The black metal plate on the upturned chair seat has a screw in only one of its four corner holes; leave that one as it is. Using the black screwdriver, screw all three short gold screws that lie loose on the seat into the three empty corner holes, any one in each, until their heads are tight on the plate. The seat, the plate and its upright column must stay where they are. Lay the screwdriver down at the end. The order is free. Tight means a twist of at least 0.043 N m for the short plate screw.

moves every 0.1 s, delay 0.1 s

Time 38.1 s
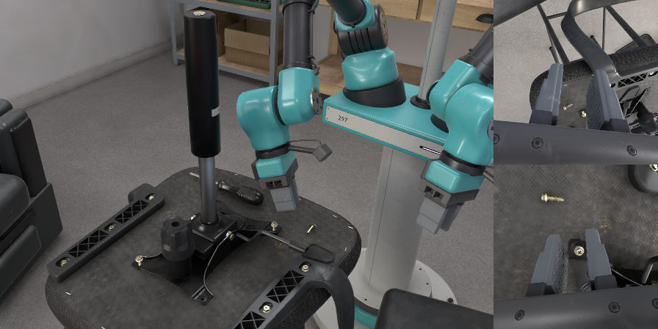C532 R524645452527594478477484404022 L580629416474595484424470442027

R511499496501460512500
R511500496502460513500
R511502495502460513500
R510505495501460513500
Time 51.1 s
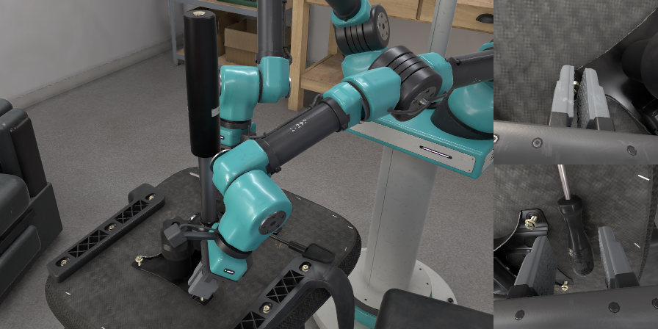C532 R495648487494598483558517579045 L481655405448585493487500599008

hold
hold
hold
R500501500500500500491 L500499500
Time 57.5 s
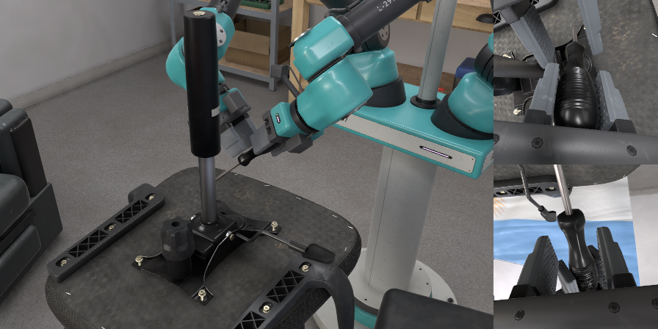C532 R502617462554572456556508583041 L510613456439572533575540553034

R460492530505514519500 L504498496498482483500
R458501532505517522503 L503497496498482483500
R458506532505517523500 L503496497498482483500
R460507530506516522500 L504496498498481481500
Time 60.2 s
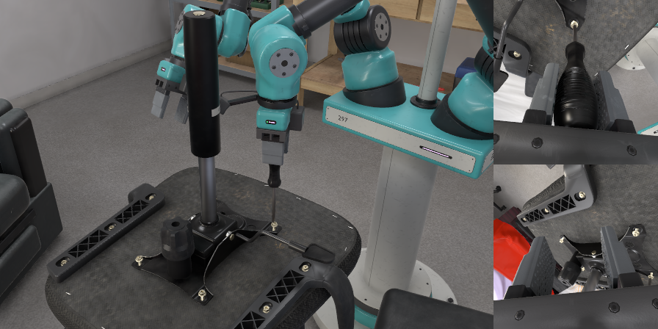C532 R460618494467588465573547549048 L515617453500600501525499597034

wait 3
L500498500500500499500
L500497499
L500500499
L501502500
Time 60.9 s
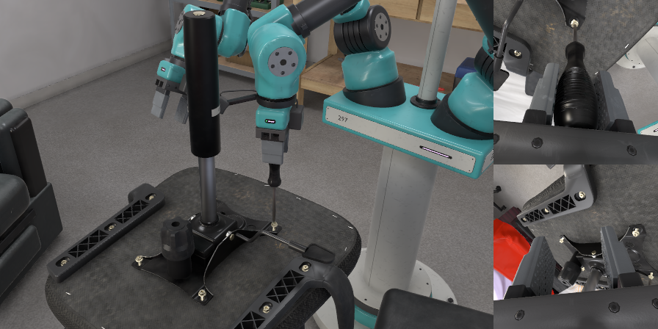C532 R460618494467588465573547549048 L515616453500600501525499597034

L501503500
L500502500
L500502500
L500501500
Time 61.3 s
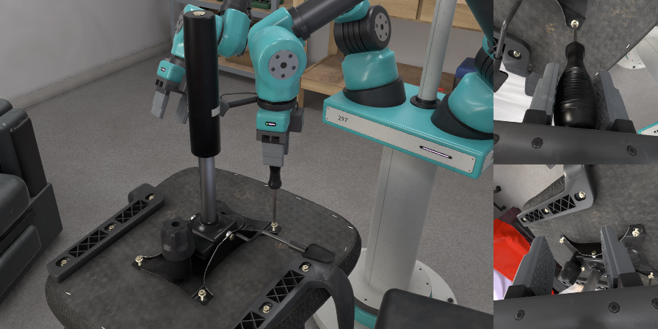C532 R460618494467588465573547549048 L516618453501600501525499597034

L500501500
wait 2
L500501500500522500500
L500502500500544500500
L500502500500553500500
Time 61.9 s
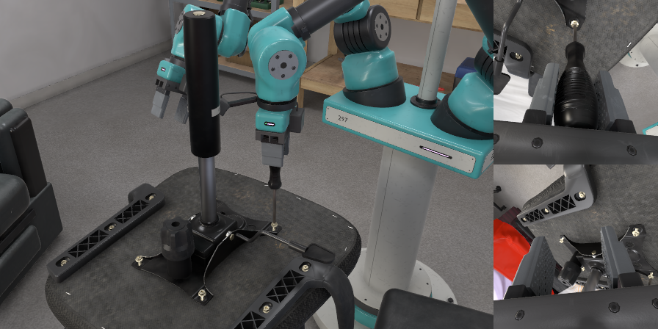C532 R460618494467588465573547549048 L516618453501600501537499593034

L500502499500554500500
L500502499500554500500
L500502499500555500500
L500502500500554500500
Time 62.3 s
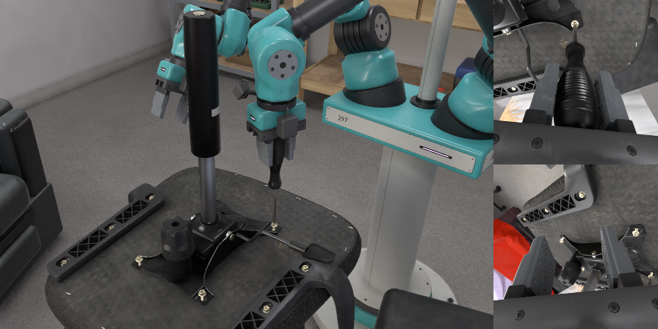C532 R460618494467588465573547549048 L516618453501600501592499539034

L500502500500554500500
L500502500500554500500
L500502499500555500500
L499502499500554501500
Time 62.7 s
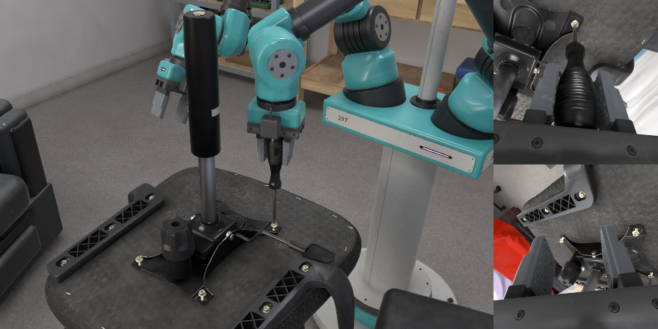C532 R460618494467588465573547549048 L516618453501600500592499460034

L499502500500555501500
L499502500500554501500
L500502500500553501500
L500502500500553501500
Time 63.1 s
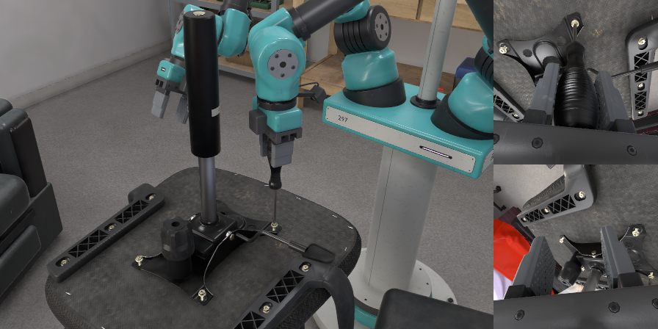C532 R460618494467588465573547549048 L516618453501600499535499406034

L499502500500552501500
L499502500500552500500
L500502500500552501500
L500502500500552501500
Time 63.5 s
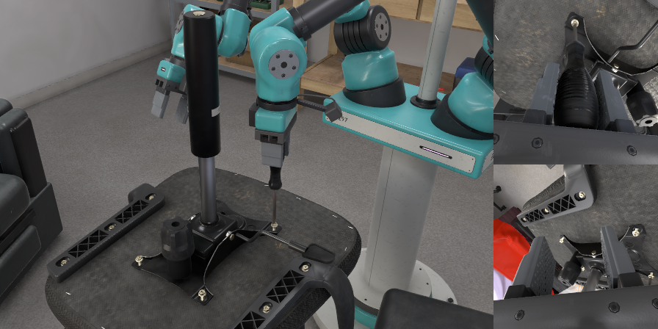C532 R460618494467588465573547549048 L515618453500600499460499408034

L500502500500552500500
L499502500500552500500
L500502500500552501500
L500502500500552501500
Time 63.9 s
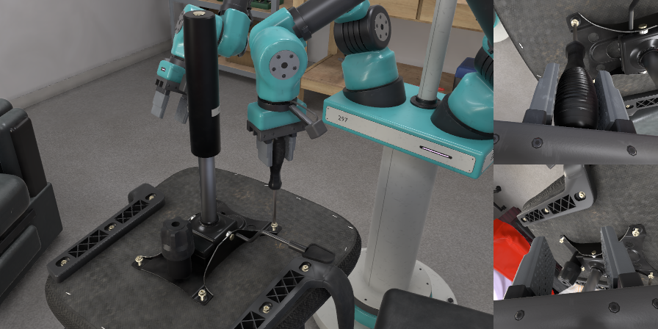C532 R460618494467588465573547549048 L515618453500600500407500463034

L500502500500552501500
L499502500500552501500
L500502500500552501500
L500502500500548501500
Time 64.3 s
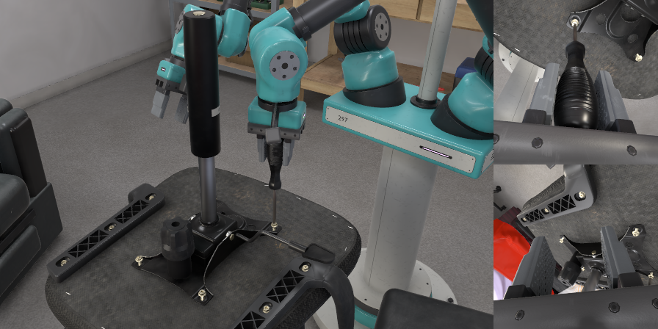C532 R460618494467588465573547549048 L516618453500600501408499538034

L499502500500531501500
hold
L499502500500502501500
hold
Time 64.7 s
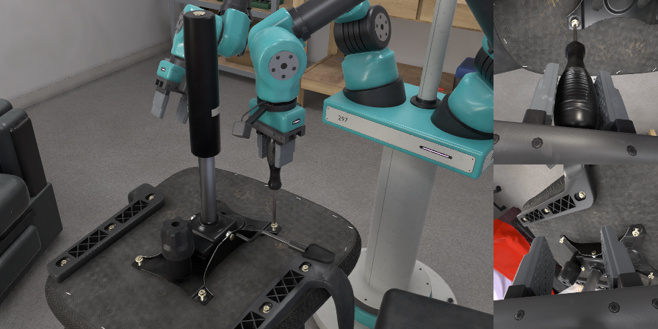C532 R460618494467588465573547549048 L516618453500600501434499575034

L500501500
L500499500
L499496500
L499495500
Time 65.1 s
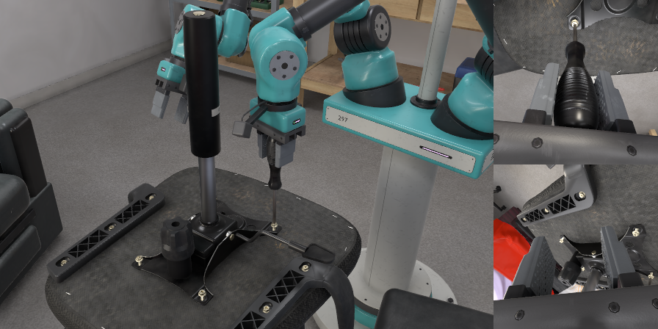C532 R460618494467588465573547549048 L516618453500600501434499575034

hold
hold
hold
L500500500500479499500
L501500500500458499500
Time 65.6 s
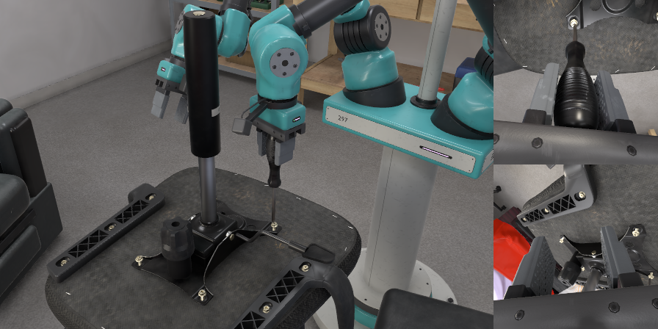C532 R460618494467588465573547549048 L515617453499600501434499575034

L501500500500450500500
L500499499499449500500
L500500500499449500500
L500500500500449500500
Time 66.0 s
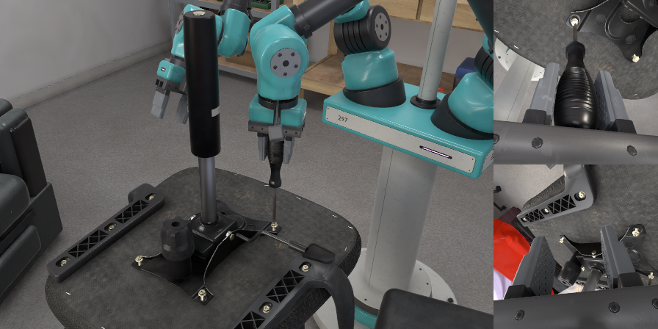C532 R460618494467588465573547549048 L516617453499600501401499516034

L500500500500449500500
L500500500500448500500
L500499500500448500500
L500499500500448500500
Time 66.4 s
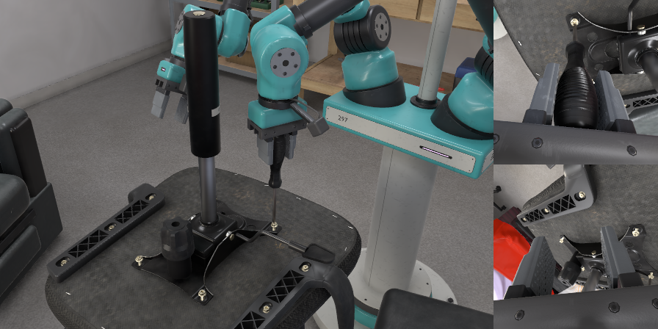C532 R460618494467588465573547549048 L516617453499600500418499443034

L500500500500449500500
L500500500500449500500
L500500500500449499500
L500500500500449499500
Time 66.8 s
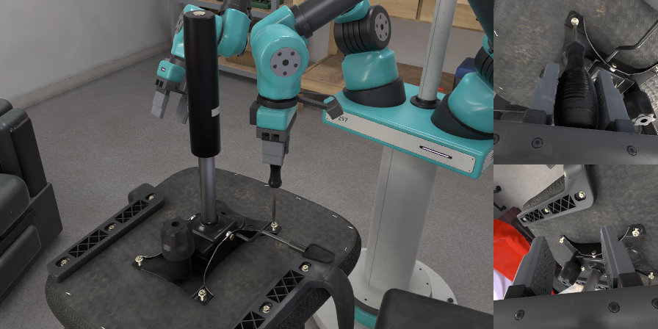C532 R460618494467588465573547549048 L516617453499600499481499402034

L500500500499449500500
L500499500499449500500
L500499500500449500500
L500500500500447500500
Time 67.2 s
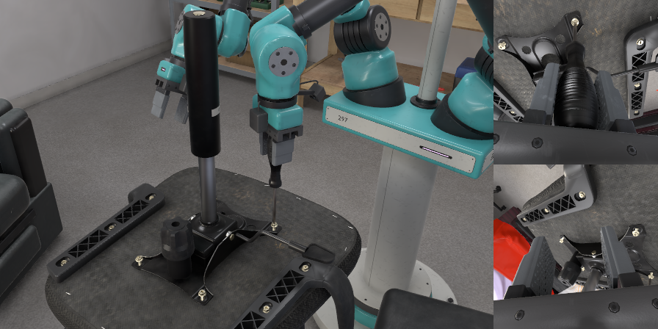C532 R460618494467588465573547549048 L516617453500600499555499416034

L500500500499446500500
L500500500499447500500
L500500500500447500500
L500500500500446500500
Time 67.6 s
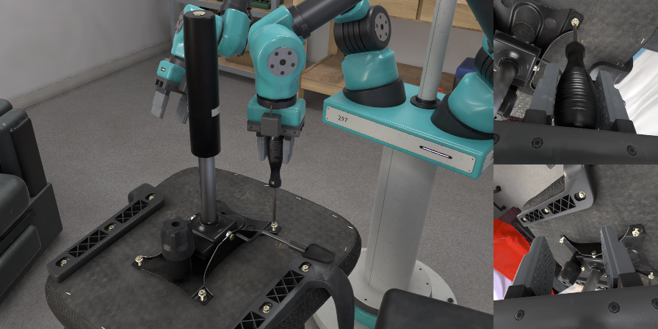C532 R460618494467588465573547549048 L516617453501600499598499481034

L500499500499446500500
L500499500499447500500
L500500500500446500500
L500500500500446500500
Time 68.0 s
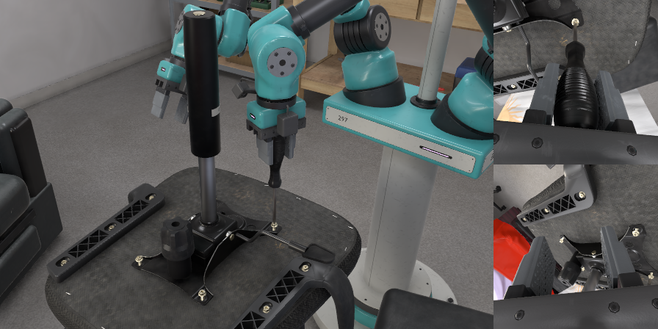C532 R460618494467588465573547549048 L516617453501600500582499558034

L500500500499449500500
L500502500499466500500
L501505500500487500500
L501504500
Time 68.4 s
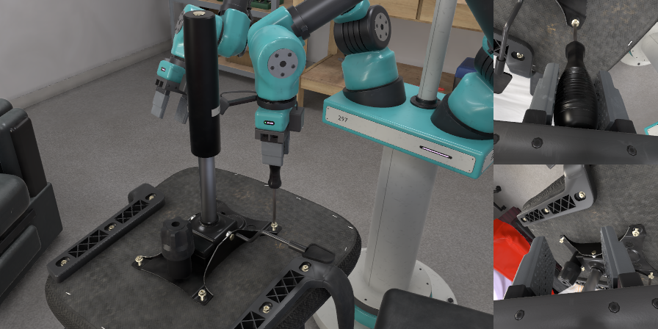C532 R460618494467588465573547549048 L516617453501600501527499596034

L500502500
hold
hold
L500502500500523500500
